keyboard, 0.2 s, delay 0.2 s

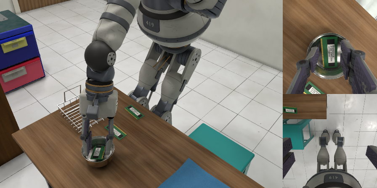R -119 238 757, 0 100 0, -71 0 70, 120. L -97 498 399, -6 94 -33, -100 -5 5, 39. Camera 553, 2 63 78, 100 -3 0

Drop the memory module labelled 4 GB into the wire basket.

L> d5 r17 w9 q1 x1
